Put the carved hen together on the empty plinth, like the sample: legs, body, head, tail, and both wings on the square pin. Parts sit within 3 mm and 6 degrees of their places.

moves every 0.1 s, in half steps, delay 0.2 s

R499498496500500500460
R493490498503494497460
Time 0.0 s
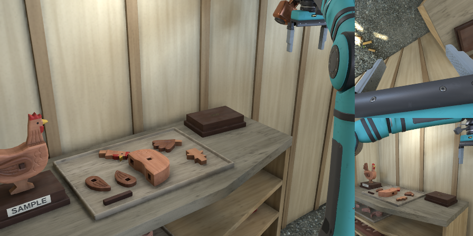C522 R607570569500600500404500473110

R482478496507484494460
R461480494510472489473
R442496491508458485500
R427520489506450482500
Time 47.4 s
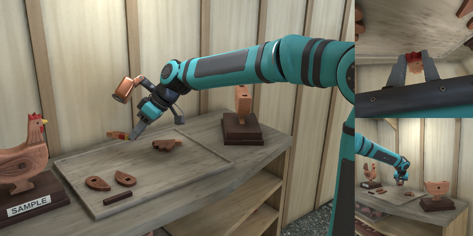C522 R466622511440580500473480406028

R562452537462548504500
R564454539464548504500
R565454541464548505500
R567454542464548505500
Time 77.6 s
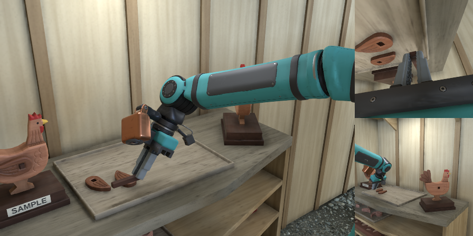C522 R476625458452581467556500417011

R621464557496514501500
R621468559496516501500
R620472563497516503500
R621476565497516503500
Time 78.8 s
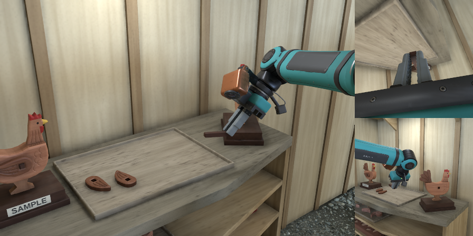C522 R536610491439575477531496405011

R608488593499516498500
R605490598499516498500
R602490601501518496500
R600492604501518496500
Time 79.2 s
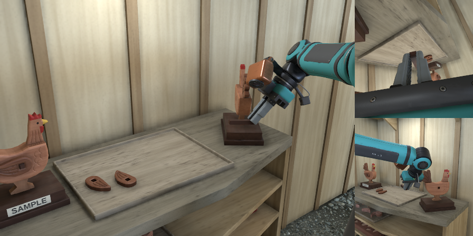C522 R555608507437575483522496402011

R597492606502518493500
R594492611504518493500
R585492616506520492500
R573494617506520492500
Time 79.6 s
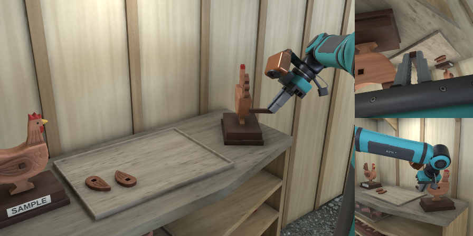C522 R573606524437577489511496401011

R549500613506520490500
R519504603506518490500
R487510576506514492500
R462514545
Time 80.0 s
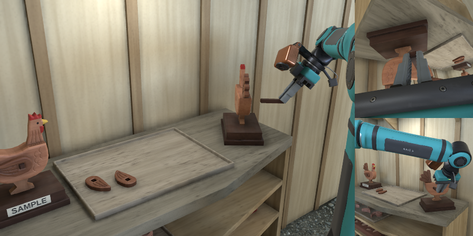C522 R585606544440580499500498400011

R462512521
R472506505
R486500502
hold
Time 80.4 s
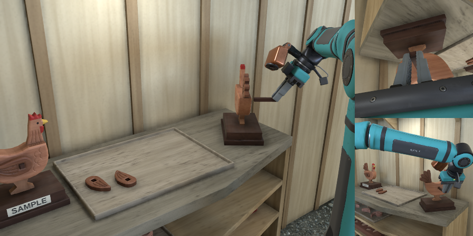C522 R580608552442582503495500400011

hold
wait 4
R497496497
hold
hold
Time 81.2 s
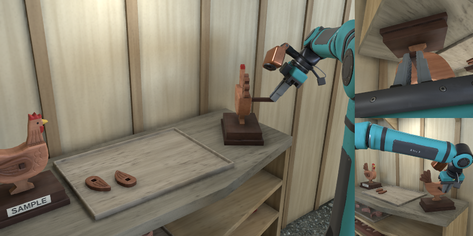C522 R579608553442581503495500400011

R499498496
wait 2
R498494499499500496500
R496492499500502492500
R491492498
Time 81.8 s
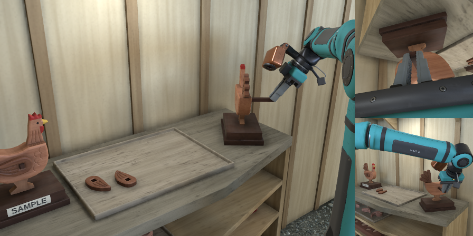C522 R579608552442581503495500400011

R489494497501500496500
R489496497
R489498499
R491498498
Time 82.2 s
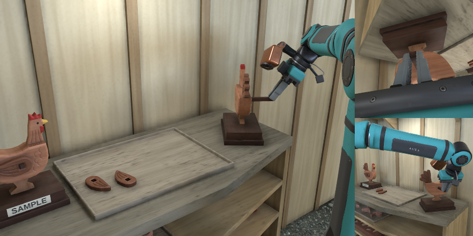C522 R578607552445584503494500400011

R489498499
R487498499
R483498498
R481496499
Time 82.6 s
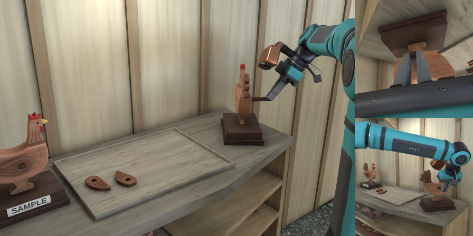C522 R576608552445584503495500400011

R479496497
R479496497
R481498497
hold
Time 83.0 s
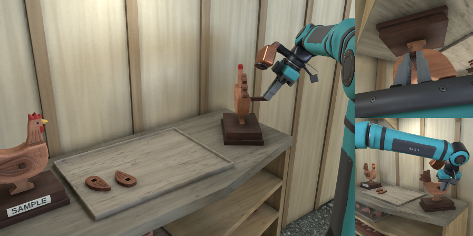C522 R573607553445584503495500400011

hold
hold
R499496498500500500531
hold
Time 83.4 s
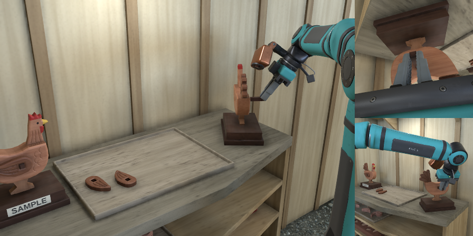C522 R571608553445584503495500400011

hold
hold
hold
hold
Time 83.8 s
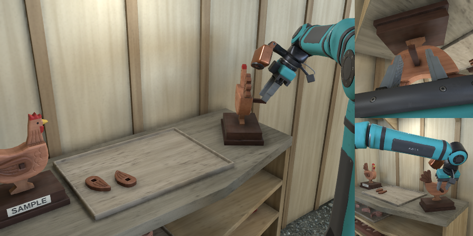C522 R571607553445584503495500400042

R501498498
R514498498
R531498498
R545498496
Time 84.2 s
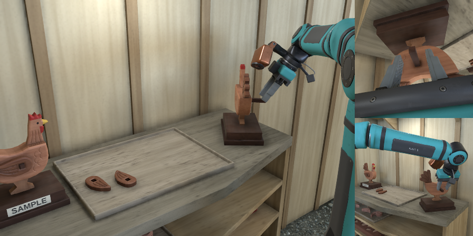C522 R571607553445584503495500400042

R546500500
R532510518
R515520540
R498518540
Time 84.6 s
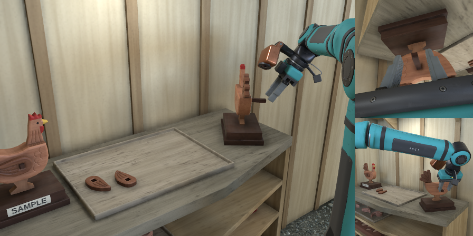C522 R577607552445584503495500400042

R490510523
R482498503
R476494496
R464494497
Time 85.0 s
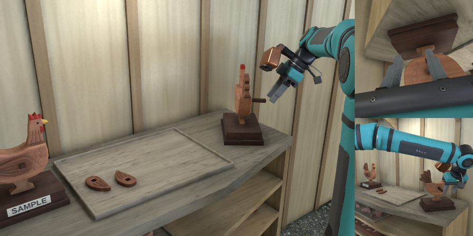C522 R579611559445584503495500400042

R454494500
R448494499
R452494500500500500500
R467496499
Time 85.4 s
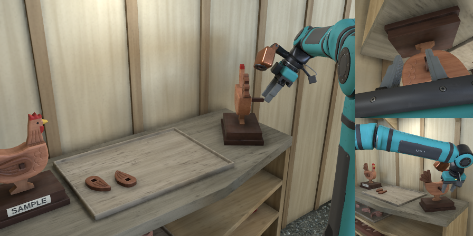C522 R573610559445584503495500400042

R479496497
R489496499
R493496498
hold
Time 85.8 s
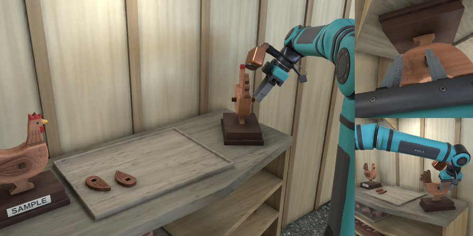C522 R567610559446584503495500400042

hold
hold
R499498498
hold
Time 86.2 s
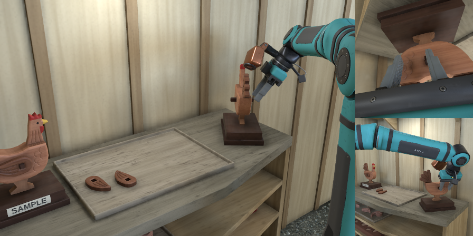C522 R566610559445584503495500400042

R506498498
R516496498
R532482497
R548468495
R555454496
R553452496
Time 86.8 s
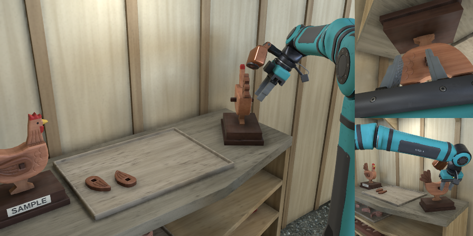C522 R569608559445584503495500400042

R534464497
hold
hold
hold
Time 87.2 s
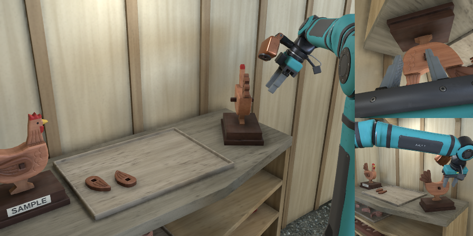C522 R577601559445584503495500400042

R502470493499500498523
R501440489498502499500
R486410477495504495500
R460402467492506494500
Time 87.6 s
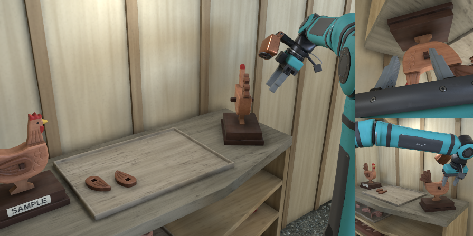C522 R578599558446584503495500400064

R431408452492508492500
R412422441491508490500
R399442432491510490500
R392458428489510489500
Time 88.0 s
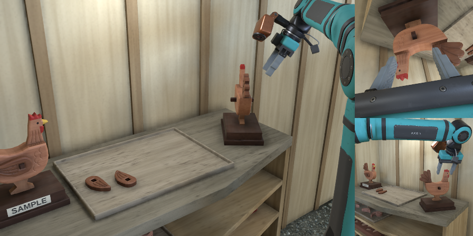C522 R571584553449586501491495401065

R389478424489510490500
R388490422491510488500
R388502420493512489500
R389510420493512488500
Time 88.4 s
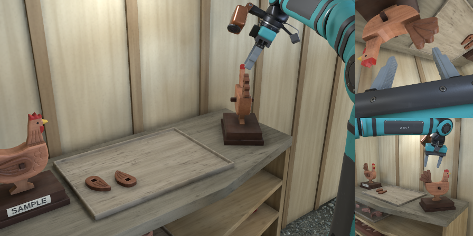C522 R552577541455589498484490402065

R391518419493512489500
R393524419493512488500
R396532420494512487500
R396536420494512487500
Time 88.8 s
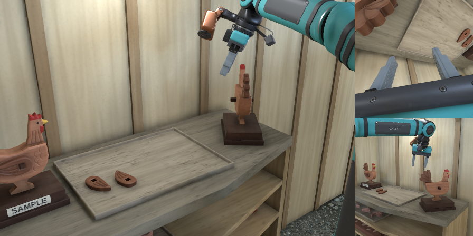C522 R532579528462593497476487404065

R398540420494514487500
R400542419496514486500
R404546420496514485500
R405548422496514485500
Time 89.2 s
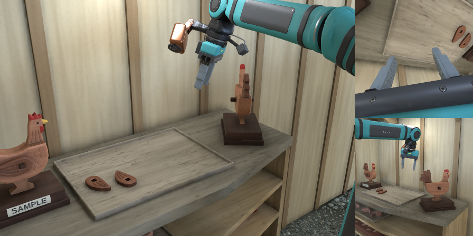C522 R514585514471596497467487407065

R406552422496514485500
R406554422496514485500
R408556421498514484500
R410558421497516482500
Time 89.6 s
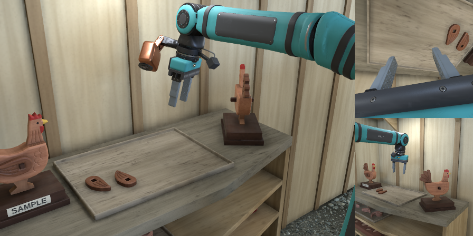C522 R497594501480598497458488410065

R412562420497516482500
R413564422497516482500
R417564423497516482500
R423564428497516482500
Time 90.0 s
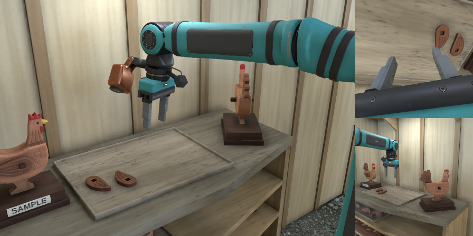C522 R481605488491600497448493415065

R433562435497516482500
R446560444498514484500
R462556458497510488500
R478550471498506492500
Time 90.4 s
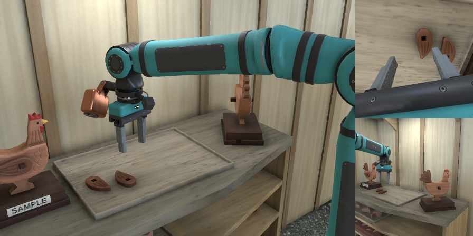C522 R468616476502600496440498420065

R490534484499504496500
hold
hold
hold
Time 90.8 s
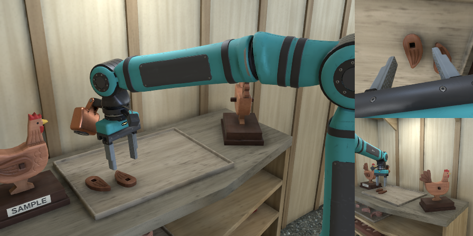C522 R463624471507600495436501423065

hold
hold
R504496501
R506496500
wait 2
R502498499
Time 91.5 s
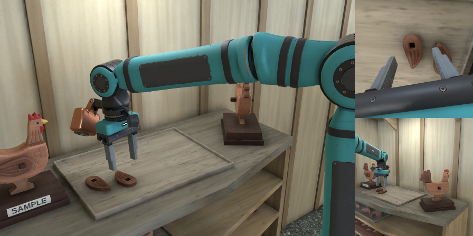C522 R463624471507600495436500423065

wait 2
R504510499
R505524497
R507540496
R507548496
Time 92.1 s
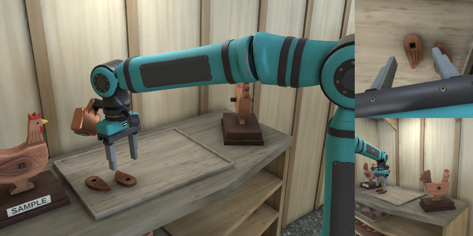C522 R464625472507600495436500423065

R507548496
R505542497
R505532497
R503520497
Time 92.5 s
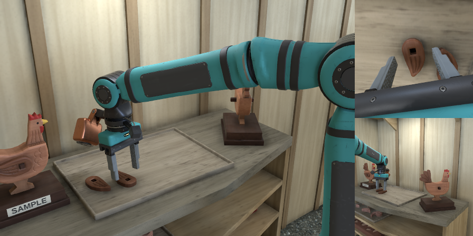C522 R464633471507600495436500423065

R504512499
R504506499
hold
hold
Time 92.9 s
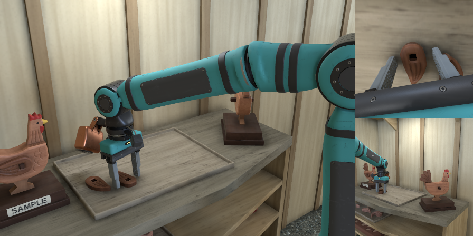C522 R465638471507600495436500423065

hold
R501498498500500500460
R501498498500500500460
R502498499500500500460
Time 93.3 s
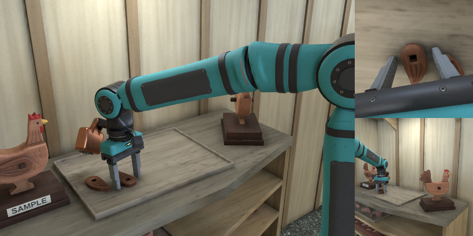C522 R465638471507600495436500423065

R502498499500500500490
R502496499500500500490
R502496499500500500490
R502492499
R502484499
R501474498
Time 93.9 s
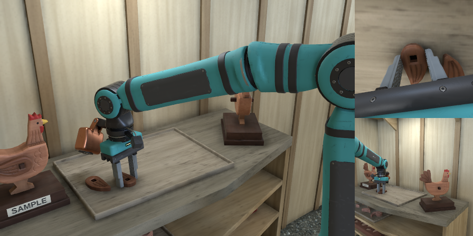C522 R465638471507600495436500423042

R501464498
R503466497
R504476499
hold
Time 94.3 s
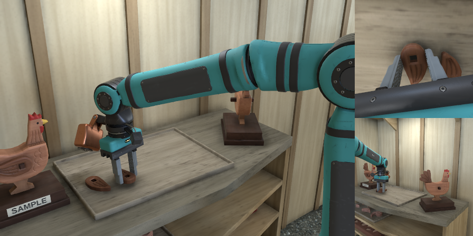C522 R465635471507600495436500423042

hold
hold
hold
R510476497497508505500
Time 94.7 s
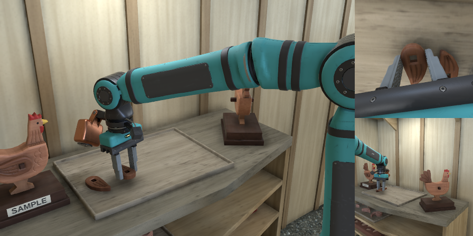C522 R465632471507600495436500423042

R519454493494516510500
R535438491489532511500
R546438488482544511500
R557444489473554509500
R563450489471556508500
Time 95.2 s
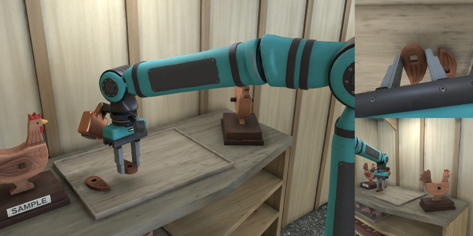C522 R467627470502600491430495429042

R569454494468558504500
R571460495468558503500
R572466499468558503500
R573470501469558502500
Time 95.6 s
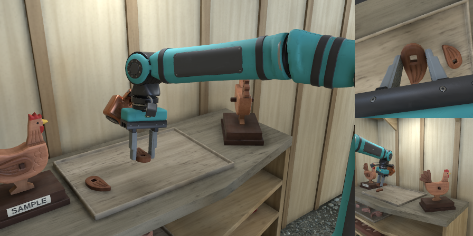C522 R478618468492597476411482457042

R574472505469558500500
R575476509467558501500
R574478513467556501500
R573482516467556501500
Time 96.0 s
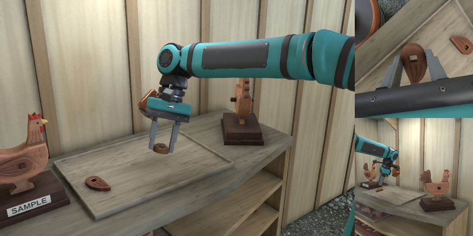C522 R490613468479591463403476495042

R569482519467556501500
R570486521467558499500
R569488525467558499500
R569488525467556501500
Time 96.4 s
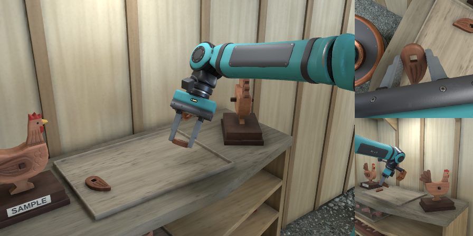C522 R502609471464582455408478533042

R566490530465556501500
R565490532466556503500
R566494536463556502500
R564494539464554504500
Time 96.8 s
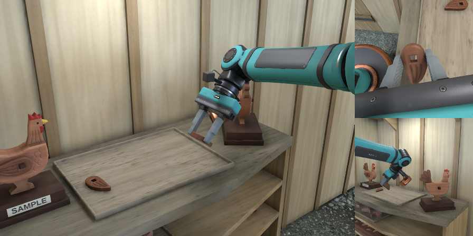C522 R514607476447572455426488566042

R565496541464554504500
R564496545464554505500
R564496547462552506500
R563496551460552507500
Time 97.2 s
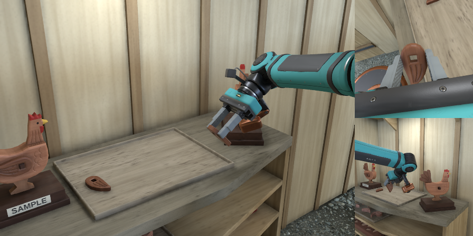C522 R525607482431561460453504588042

R563496556458550507500
R563498558459550509500
R562500562458548511500
R563500564456546514500
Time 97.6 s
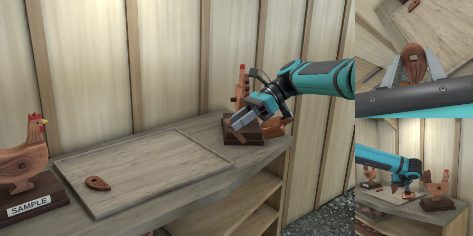C522 R537606491418549472482524595042

R562500570454544514500
R563500572454542514500
R560500577453540517500
R559502581451536517500
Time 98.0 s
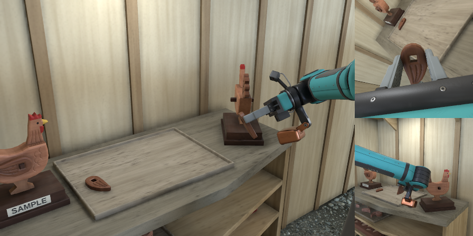C522 R548606502408536485505549587042

R556502586451534519500
R555502591452532521500
R552502594450530522500
R547502597450526524500
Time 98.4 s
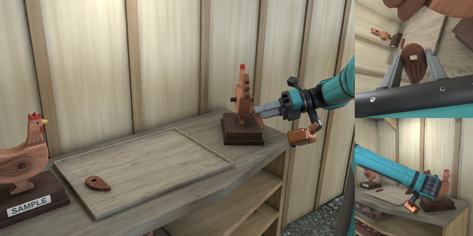C522 R559607517403524498517573567042

R540502601449522524500
R531502601451518526500
R522502596454514523500
R510502584460510521500
